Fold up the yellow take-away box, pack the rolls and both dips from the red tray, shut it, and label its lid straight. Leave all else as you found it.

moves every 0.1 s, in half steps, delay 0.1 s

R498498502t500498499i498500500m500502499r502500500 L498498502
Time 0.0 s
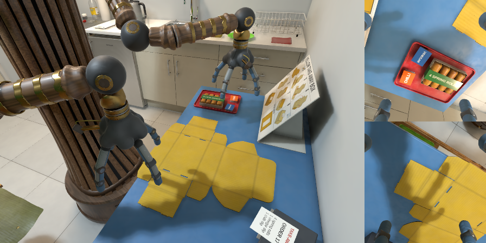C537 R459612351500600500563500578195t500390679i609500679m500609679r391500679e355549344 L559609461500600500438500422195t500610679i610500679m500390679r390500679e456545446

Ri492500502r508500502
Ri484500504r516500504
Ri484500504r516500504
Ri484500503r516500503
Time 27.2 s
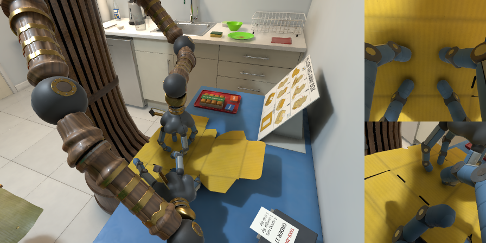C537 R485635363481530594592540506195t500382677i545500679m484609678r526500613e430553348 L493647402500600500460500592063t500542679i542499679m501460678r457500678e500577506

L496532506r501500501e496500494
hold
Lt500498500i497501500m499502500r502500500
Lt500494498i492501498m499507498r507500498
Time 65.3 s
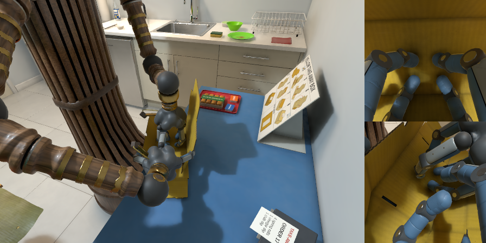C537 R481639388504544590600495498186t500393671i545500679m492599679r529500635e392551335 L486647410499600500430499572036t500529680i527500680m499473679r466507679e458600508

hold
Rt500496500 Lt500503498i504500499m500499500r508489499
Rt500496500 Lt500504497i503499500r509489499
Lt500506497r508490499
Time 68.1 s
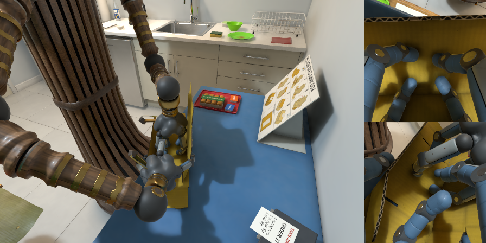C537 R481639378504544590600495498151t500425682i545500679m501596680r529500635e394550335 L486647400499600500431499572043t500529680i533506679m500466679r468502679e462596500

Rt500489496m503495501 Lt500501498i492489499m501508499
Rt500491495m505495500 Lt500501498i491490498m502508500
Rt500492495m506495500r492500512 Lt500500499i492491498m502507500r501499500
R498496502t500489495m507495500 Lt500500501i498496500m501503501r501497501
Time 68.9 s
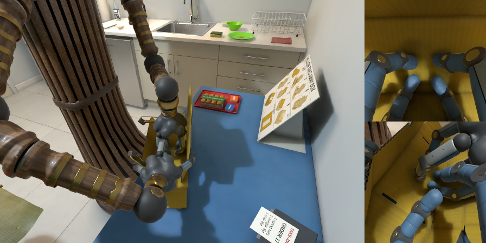C537 R481639378504544590600495498171t500403675i545500679m507593679r517500653e393550335 L486648400501600500431501572036t500529678i527497678m501474679r472499678e462596500

Rt500511505m507495499r489500510 Li505504501m497493499r495502501
Rt500516504m506495499r488500510 Lt500502503i507505502m498493501r494503502
Lt500504502i507505502m500498501r494504502
Lt500506502i506503502m501502501r496503502
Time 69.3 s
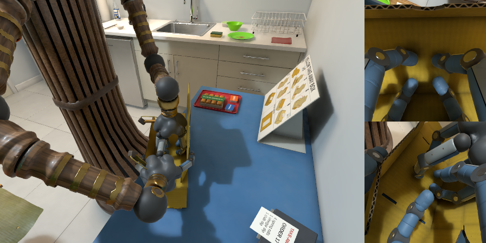C537 R481639378504544590600495498155t500418682i545500679m512592678r503500665e393550335 L486647400500600500431499572042t500528679i531502679m498466678r469501679e462596500

hold
Lt500501500i498496500m502505500r502498500
Lt500502499i496492500m503506500r504495500
L498508506i494489499m504507499r506493499
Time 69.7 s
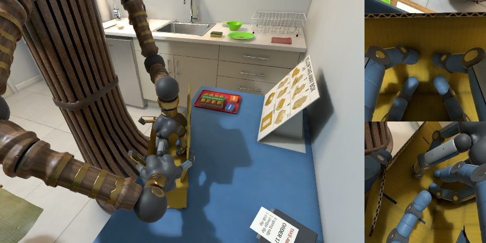C537 R481639378504544590600495498152t500421683i545500679m513593678r500500667e393550335 L486648400500600500431500572039t500529679i530501679m500471679r469501679e462596500

L496498506i495490499r506493499
L495490510i498495500m502502500r503495499
L493486516498498500500t500499501i502503501m499497501r499501501
L490486523i504507501m498496501r496504501
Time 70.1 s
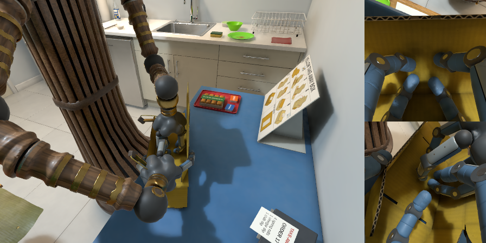C537 R481639378504544590600495498152t500421683i545500679m515592677r500500667e393550335 L485646402500600499430501572037t500531679i526493678m502474679r474495678e461597502

L488486525498498500500m498496500r496505500
L491488519i502504500r497503500
L493496512498500500500
L498498504
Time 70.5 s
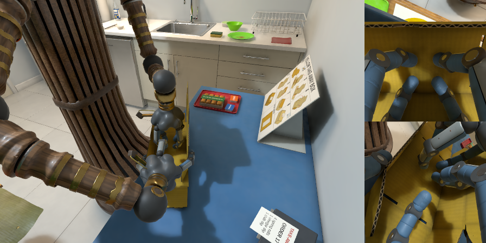C537 R481638378504544590600495498152t500421683i545500679m515592677r500500667e393550335 L483644405500600498430502571040t500530679i529500679m501471679r471500678e459599505

hold
hold
L500498536496500500500
L499498572490500501500
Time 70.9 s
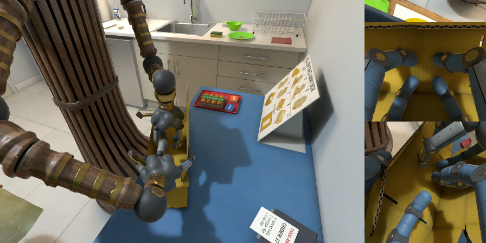C537 R481639378504544590600495498152t500421683i545500679m515592677r500500667e393550335 L483644406501600497430502571040t500530679i530500679m501470679r470500679e459599506

L498498596484500501500
L497494604478500501500
L497494602474500500500
L498494596472500500500
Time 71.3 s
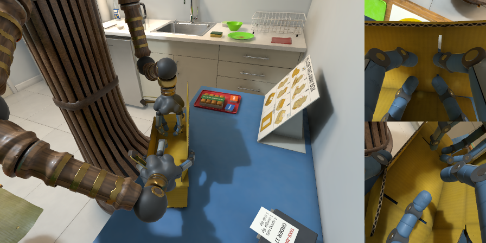C537 R481638378504544590600495498151t500421683i545500679m515592677r500500667e393550335 L483643428500598480430514570040t500530679i530500679m501470679r470500679e440609531

L498492590470500500500
L498490586468498500500
L499490576470494502500
L500490562472488506500
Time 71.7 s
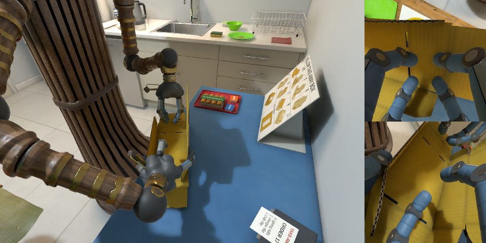C537 R481639378504544590600495498151t500421683i545500679m515592677r500500667e393550335 L483640446499591458428529563040t500530679i530500679m501470679r470500679e417609548

L499492540477482511500
L501496520485476517500
L501498510489472519500
L499498508489472519500
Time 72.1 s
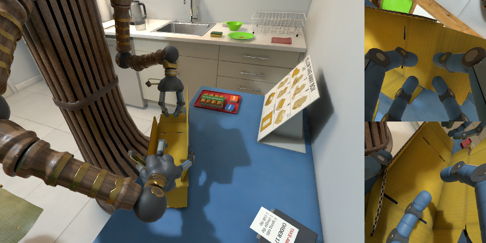C537 R481639378504544590600495498151t500421683i545500679m515592677r500500667e393550335 L484639451498584447417528549040t500530679i530500679m500470679r470500679e408608552

L497498510489474519500
L497498512489474519500
L499498510487474519500
L499498510487474519500
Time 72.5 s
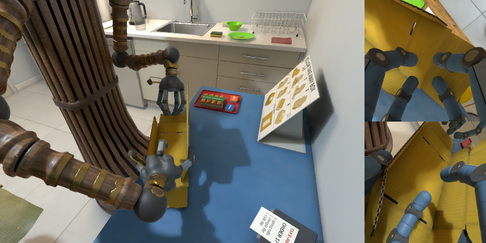C537 R481639378504544590600495498151t500421683i545500679m515592677r500500667e393550335 L483639452497578438405517526040t500530679i530500679m500470679r470500679e401606553

L499498508487474519500
L497498510489474519500e469492490
L499498510489476517500
L497498508491480515500
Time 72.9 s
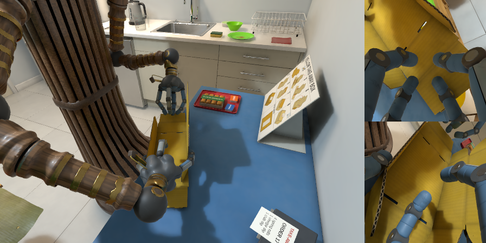C537 R481639378504544590600495498151t500421683i545500679m515592677r500500667e393550335 L483638453499573432400505508040t500530679i530500679m500470679r470500679e396604552

L500500504493488510500
L500500502
hold
hold
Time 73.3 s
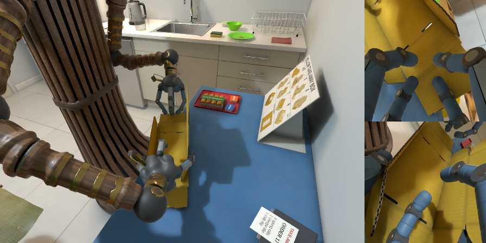C537 R481639378504544590600495498151t500421683i545500679m515592677r500500667e393551335 L484638454500570429400500500040t500530679i530500679m500470679r470500679e392603552

Lt500510498i506500499m500494499r493500499
Lt500516502m500489502
Lt500523505i507500500m500485505r492500500
Lt500524504i509500501m500485504r492500501
Lt500524502m499485503
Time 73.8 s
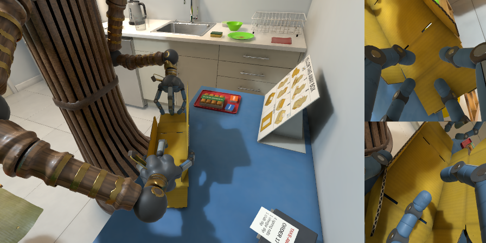C537 R481639378504544590600495498151t500421683i545500679m515592677r500500667e393551335 L483638454500570429400500500067t500547681i535500678m501460681r464500678e392603552

Lt500524501m499484503
Lt500524499m500484502
Lt500524497m500484501
Lt500522496m500484500
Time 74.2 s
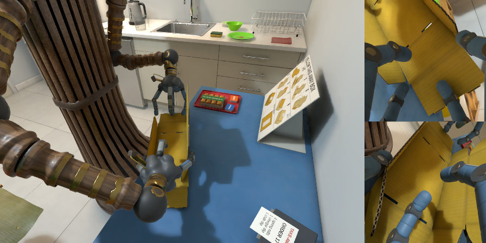C537 R481639378504544590600495498151t500421683i545500679m515592677r500500667e393551335 L483638454500570429400500500125t500583683i542500679m500439685r458500679e392603552

Lt500515497m500484500
Lt500510498m500484499
Lt500507499m500484498
L498498498t500506499m500484498
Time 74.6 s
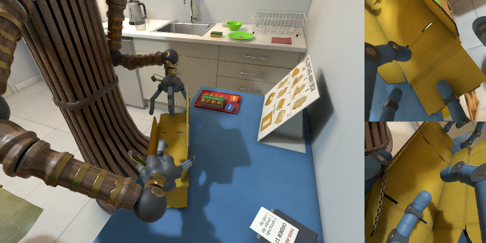C537 R481639378504544590600495498151t500421683i545500679m515592677r500500667e393551335 L483638454500570429400500500161t500602680i542500679m500421685r458500679e392603552

L500500476t500506499m500484497
L499504452m500484496
L500504444m500487497
L499502448t500501500m500491498
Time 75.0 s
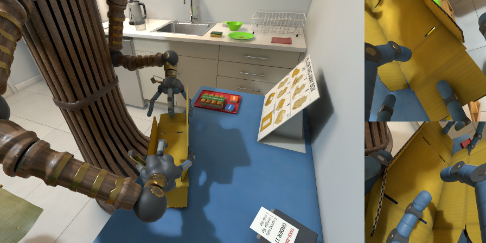C537 R481639378504544590600495498151t500422683i545500679m515592677r500500667e393551335 L483639448500570429400500500189t500610678i542500679m500401682r458500679e395604551

L500500470m500494498
L499500492
hold
Lm500499500
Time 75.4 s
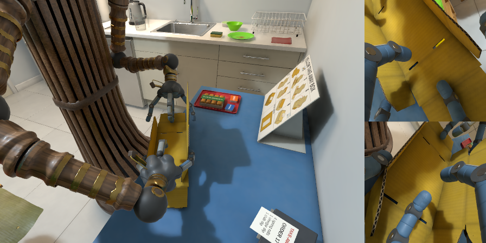C537 R481639378504544590600495498151t500421683i545500679m515592677r500500667e393550335 L483639440500570429400500500195t500611678i542500679m500392679r458500679e399606549

hold
hold
Lt500480501i504500500m500506500r496500500
L500498502t500475501m500512500
Lt500477500m500511500
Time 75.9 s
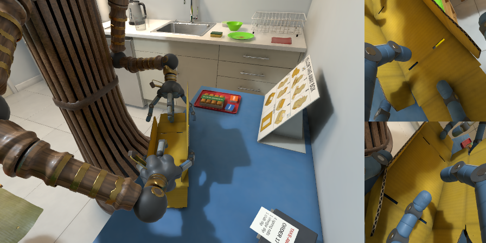C537 R481639378504544590600495498151t500421683i545500679m515592677r500500667e393550335 L483639440500570429400500500193t500605679i543500679m500392679r457500679e399606549

Lt500483499m500511500
Lt500496500m500511500
Lm500511500
Lm500511500
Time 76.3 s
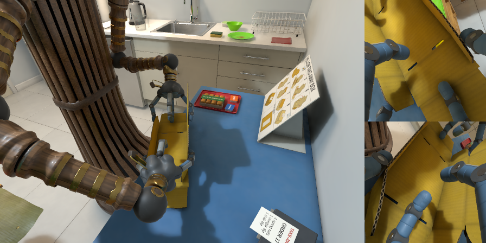C537 R481639378505544590600495497151t500422683i545500679m515592677r500500667e393551335 L483639440500570429400500500152t500580679i546500679m500408679r454500679e399606549

Lm500511500
Lt500486499i486500495m500511501r513500496
Lt500474498i472500489m500524500r527500489
Lt500467495i464500483m500536496r535500483
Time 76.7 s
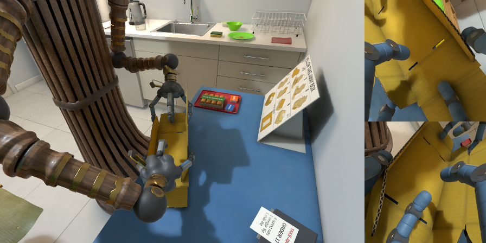C537 R481639378504544590600494498151t500422683i545500679m515592677r500500667e393551335 L483639440500570429400500500141t500580679i543500678m500420679r457500678e399606549

Rt500492495m501496500r488500507 Lt500478496i476500488m500532496r524500488
Rt500497494m504496500 Lt500475493i476500491m500533490r524500491
Rt500497494m505496499r489500506 L498500500t500479495i482500497m500523492r518500497
Rt500492495m506495499r489500505 Lt500483496i485500498m501515495r515500498
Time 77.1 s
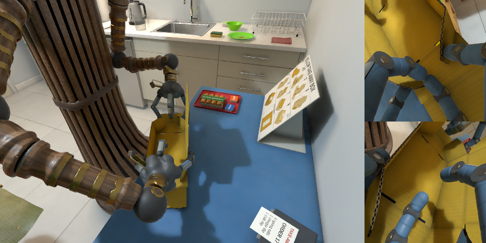C537 R481639378504544590600494498153t500417679i545500679m516590677r492500672e393551335 L484639440500570429400500500072t500547674i508500663m500455675r492500663e399606549

Rt500488498m505495499r489500504 Lt500498501i489500498m501501501r511500498
Rt500495501m505496499r490500503 Lt500513508i539500509m501485509r462500509
L500498500m501482510
Lm501484508
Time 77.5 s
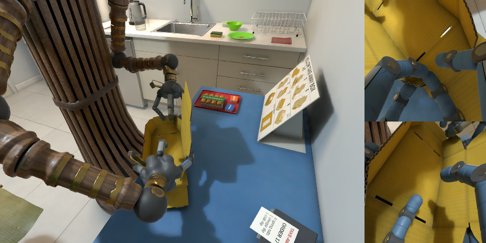C537 R481639378504544590600494498163t500405675i545500679m523588676r480500677e393550335 L483639440500570429400500500055t500537674i512500672m500462674r488500672e399606549

Lt500503501i514500502m500493503
Lm500502499
L498498500m500506497
hold
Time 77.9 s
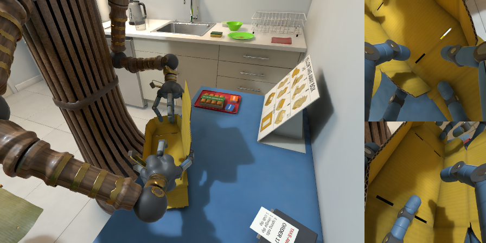C537 R481639378504544590600494498162t500406676i545500679m525588675r477500678e393550335 L484639440500570429400500500077t500546679i545500679m500449681r455500678e399606549

hold
Lm500503499
hold
hold
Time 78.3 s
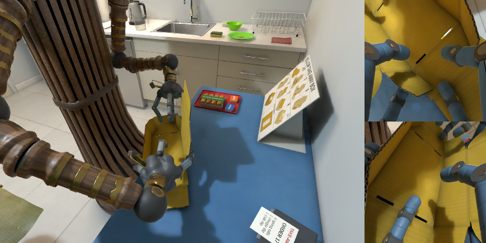C537 R481639378504544590600494498162t500406676i545500679m525588675r477500678e393550335 L483639439500570429400500500073t500546679i545500679m500453679r455500678e399606549

hold
L499496520m500502499
L495494540
L491494546
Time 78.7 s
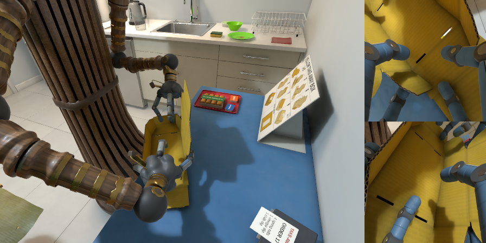C537 R481639378504544590600494498162t500406676i545500679m525588675r477500678e393550335 L483639441500570429400500500072t500546679i545500679m500454679r455500678e399606550

L489496543m500500501
L487496543m500499501
L485496539
L488496523
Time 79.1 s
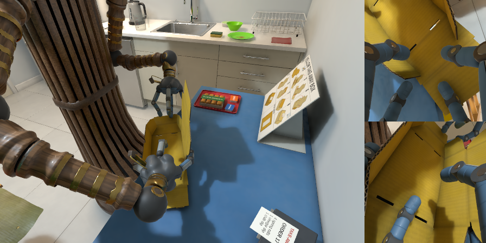C537 R481639378504544590600494498162t500406676i545500679m525588675r477500678e393550335 L481638450500570429400500500072t500546679i545500679m500455679r455500678e392603552

hold
L500500502
hold
Lt500514500m500491500
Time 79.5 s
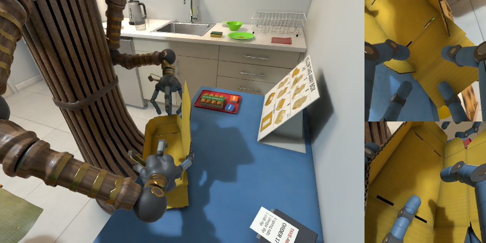C537 R481639378504544590600494498162t500406676i545500679m525588675r477500678e393551335 L480638453500570429400500500072t500546679i545500679m500454679r455500678e390602553

Lt500524503m500485503
Lt500524502m500485502
Lt500524500m500485502
Lt500521499m500484501
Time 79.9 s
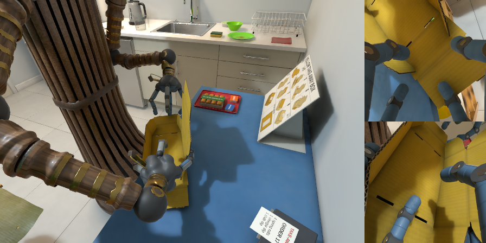C537 R481639378504544590600494498162t500406676i545500679m525588675r477500678e393550335 L480638453500570429400500500107t500568681i545500679m500442681r455500679e390602553

Lt500516499m500484500
Lt500511499m500484499
Lt500509500m500484499
Lt500507500m500486498
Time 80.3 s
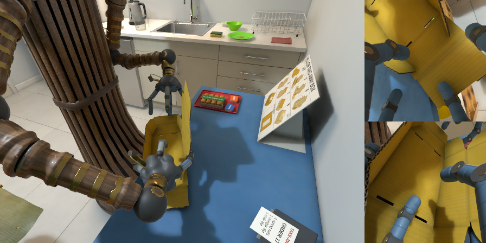C537 R481639378504544590600494498162t500406676i545500679m525588675r477500678e393550335 L480638453500570429400500500149t500591680i545500679m500423682r455500678e390602553

Lt500507500m500489499
Lt500507499m500492499
Lt500507499m500494500
Lt500507499m500495500
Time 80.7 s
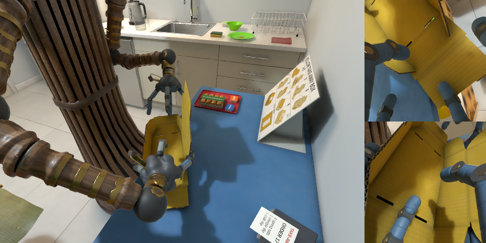C537 R481639378504544590600494498162t500406676i545500679m525588675r477500678e393550335 L480638453500570429400500500174t500601680i545500679m500407680r455500678e390602553

Lt500507499m500495500
R500498502 L502500502t500505499m500495500
R502498502500502500500 L504500502m500495499
R504498504500504500500 L506500502m500495499
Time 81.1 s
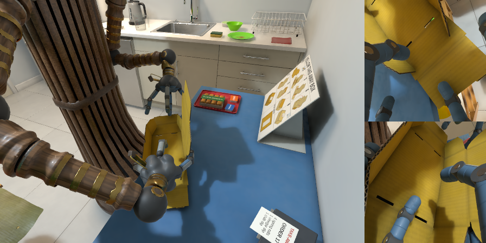C537 R481639378504544590600494498162t500406676i545500679m525588675r477500678e393551335 L480638453500570429400500500190t500610678i545500679m500400680r455500678e390602553

R504500504500506500500 L506500502m500495499
R504502502500506502500 L508500503m500496500
R504502502500506504500 L508498501500498498500m500496500
R506502504500506506500 L508498501m500496499
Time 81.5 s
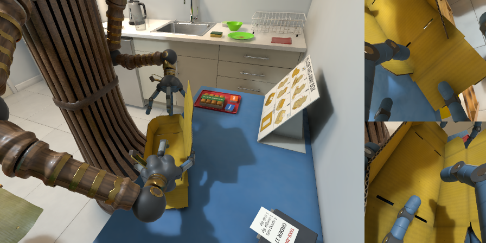C537 R483639378507544590600496494162t500406676i545500679m525588675r477500678e392551335 L482638453500570429400500500195t500610678i545500679m500393679r455500678e391603552

R506504504500506506500 L506500502
R504504504500504504500 L504500502
R502502504500502504500
Rt500512504m502496500r498501501 L500498502
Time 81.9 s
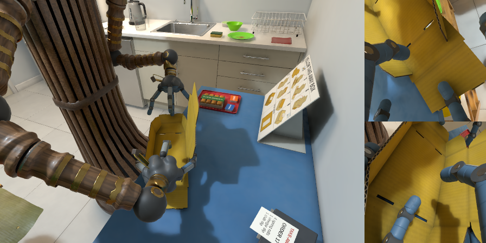C537 R484640378508544589600500491162t500406676i545500679m525588675r477500678e393551335 L484638453501570429400501500195t500610678i545500679m500390678r455500678e392603552

Rt500513505m503496499r497501502
Rt500512505m502495499r496501502
Rt500512504r496500502
R500500502t500509502
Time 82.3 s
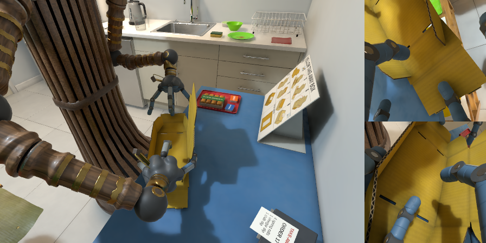C537 R484640378508544589600502490153t500415680i545500679m526588675r475501680e394551335 L484638453501570429400501500195t500610678i545500679m500390678r455500678e392603552

Rt500504500m501495500r498499500
hold
L500500500
Rt500497496r502500499 L503500478
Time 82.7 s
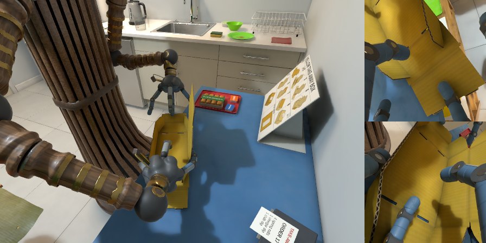C537 R484641378508545589600502490149t500418681i545500679m526587674r474500679e394551335 L484638453501570429400501500195t500610678i545500679m500390678r455500678e392603552

R500500502t500494494 L509500454500502500500
R500502502t500494494m502495499r503500498 L512500443
Rt500494496m501495499 L512500445500502500500
R498500504500500500500t500498501m501495499r499501500 L506498466500502500500
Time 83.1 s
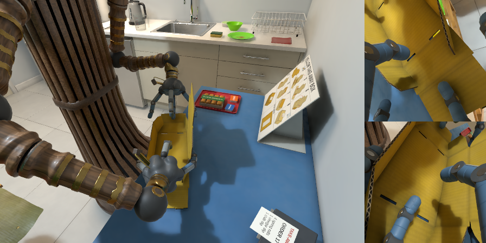C537 R484641378508545589599501490156t500410676i545500679m527586674r478499678e394551335 L485638444500571429400500500195t500610678i545500679m500390678r455500679e399606550

Rt500509505r495502502
hold
R498500502
hold
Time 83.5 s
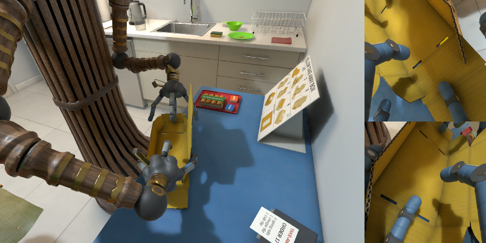C537 R484641378508546589599502490152t500413679i545500679m527585673r477501678e394551335 L486638440499571429400500501195t500610678i545500679m500390678r455500679e402607549

hold
hold
Lt500481500i517500500m500506500r483500500
Lt500475500m500512500
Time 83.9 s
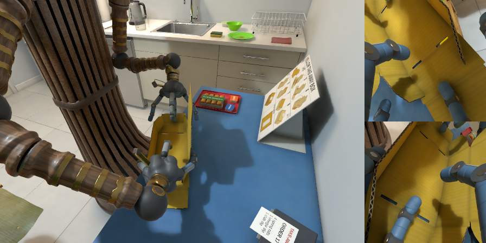C537 R484641378508546589599502490152t500414679i545500679m527585673r477501678e394551335 L486638440499571429400500501195t500609678i546500679m500391678r454500679e402607549

Lt500476500i513500500m500513500r487500500
Lt500483500m500512500
Lt500484500m500512500
Lt500487500m500513500
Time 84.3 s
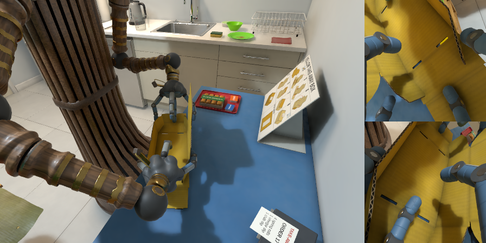C537 R484641378508546589599502490152t500414679i545500679m527585673r477501678e394551335 L486638440499571429400500501152t500578679i562500679m500407679r441500678e403607549

L500500500t500488500m500513500
Lt500503500m500513500
Lm500513500
Lm500512500
